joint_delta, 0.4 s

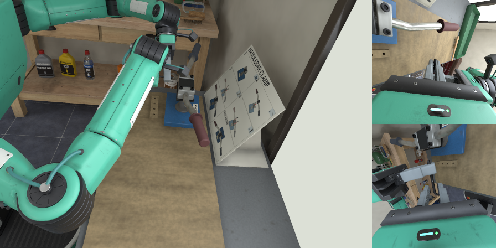R joints 86 28 -70 101 -77 65 -109, 566 51 247, 1 71 -71, 0 -71 -71, 24. L joints 90 41 -77 98 112 -63 57, 616 57 240, 8 -70 -71, 0 -71 70, 5. Torso joints 563. Base. Camera 588 -690 699, 11 75 -65, 99 -4 13

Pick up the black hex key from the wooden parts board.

R529530511500511535522503 L505484500463515457457495 B500500500
